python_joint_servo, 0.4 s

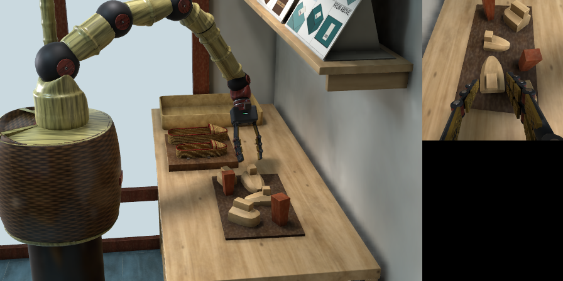R joints -36 61 12 71 -38 56 -39, 634 259 113, 12 -54 -83, -98 -21 -1, 58. Torso joints 417. Camera 461 -1764 1006, 2 92 -38, 100 -2 0
arm.servo_j([-0.622, 1.060, 0.218, 1.247, -0.666, 0.980, -0.679])
arm.gripper.move(0.058)
torso.move(0.417)

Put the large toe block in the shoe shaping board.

arm.servo_j([-0.618, 1.103, 0.227, 1.219, -0.680, 0.958, -0.662])
arm.gripper.move(0.045)
